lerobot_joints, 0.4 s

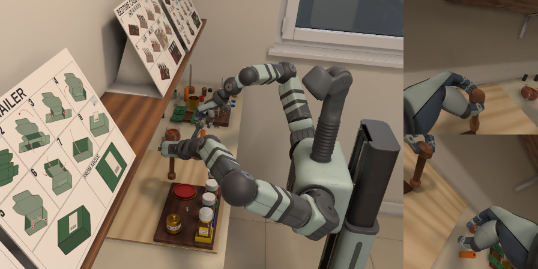R joints 157 50 57 116 77 -11 -23, 462 -265 181, 0 0 -100, 99 -12 0, 14, tips 13 21 104, 13 58 105, 5 37 62, -8 34 55. L joints 125 26 73 103 36 10 17, 550 -64 181, 8 -78 -62, -100 -10 0, 27, tips 12 -18 104, 20 -58 105, 5 -57 105, -8 -35 48. Torso joints 533. Base. Camera 320 1165 977, 9 -86 -51, -99 -14 6
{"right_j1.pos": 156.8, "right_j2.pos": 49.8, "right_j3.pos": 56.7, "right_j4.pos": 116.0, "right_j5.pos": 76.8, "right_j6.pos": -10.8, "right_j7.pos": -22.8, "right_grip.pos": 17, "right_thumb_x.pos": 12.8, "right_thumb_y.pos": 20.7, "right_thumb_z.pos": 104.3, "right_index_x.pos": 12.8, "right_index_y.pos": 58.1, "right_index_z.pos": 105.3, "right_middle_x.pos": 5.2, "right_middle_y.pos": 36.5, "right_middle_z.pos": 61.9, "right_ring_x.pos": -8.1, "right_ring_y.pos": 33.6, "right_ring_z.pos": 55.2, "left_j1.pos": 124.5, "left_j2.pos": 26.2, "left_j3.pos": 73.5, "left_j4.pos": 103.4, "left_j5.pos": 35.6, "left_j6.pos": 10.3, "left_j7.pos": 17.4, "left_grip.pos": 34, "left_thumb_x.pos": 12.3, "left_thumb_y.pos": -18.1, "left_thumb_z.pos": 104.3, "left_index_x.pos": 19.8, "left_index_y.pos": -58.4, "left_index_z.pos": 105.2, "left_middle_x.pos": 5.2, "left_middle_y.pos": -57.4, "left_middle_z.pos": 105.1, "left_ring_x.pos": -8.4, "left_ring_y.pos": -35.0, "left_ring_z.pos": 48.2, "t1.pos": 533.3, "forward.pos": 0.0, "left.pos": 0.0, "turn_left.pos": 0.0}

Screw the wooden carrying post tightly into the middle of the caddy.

{"right_j1.pos": 156.7, "right_j2.pos": 49.9, "right_j3.pos": 56.7, "right_j4.pos": 116.1, "right_j5.pos": 76.8, "right_j6.pos": -10.7, "right_j7.pos": -22.8, "right_grip.pos": 17, "right_thumb_x.pos": 12.7, "right_thumb_y.pos": 20.9, "right_thumb_z.pos": 104.3, "right_index_x.pos": 12.8, "right_index_y.pos": 57.4, "right_index_z.pos": 105.3, "right_middle_x.pos": 5.2, "right_middle_y.pos": 35.9, "right_middle_z.pos": 61.5, "right_ring_x.pos": -8.1, "right_ring_y.pos": 33.6, "right_ring_z.pos": 55.3, "left_j1.pos": 130.5, "left_j2.pos": 43.9, "left_j3.pos": 73.5, "left_j4.pos": 121.7, "left_j5.pos": 41.8, "left_j6.pos": 11.3, "left_j7.pos": 20.3, "left_grip.pos": 15, "left_thumb_x.pos": 14.3, "left_thumb_y.pos": -40.3, "left_thumb_z.pos": 98.4, "left_index_x.pos": 18.9, "left_index_y.pos": -47.5, "left_index_z.pos": 101.9, "left_middle_x.pos": 4.5, "left_middle_y.pos": -46.6, "left_middle_z.pos": 100.8, "left_ring_x.pos": -8.4, "left_ring_y.pos": -35.6, "left_ring_z.pos": 46.9, "t1.pos": 533.7, "forward.pos": 0.1, "left.pos": -0.1, "turn_left.pos": 0.0}
